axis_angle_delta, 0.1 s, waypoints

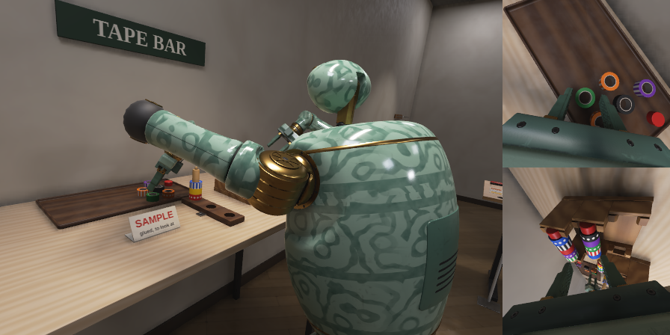R 664 -286 156, 30 67 -68, -83 -17 -53, 52. L 646 285 59, 28 42 -86, 82 -57 -1, 50. Base. Camera -224 604 345, 74 -63 -22, -63 -77 8

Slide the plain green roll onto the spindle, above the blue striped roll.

right position: 0.0 0.0 -0.1
left position: 0.1 -0.1 -3.4; rotation: 0.33 0.48 -0.81 0.7
base: 0.0 0.1 0.0
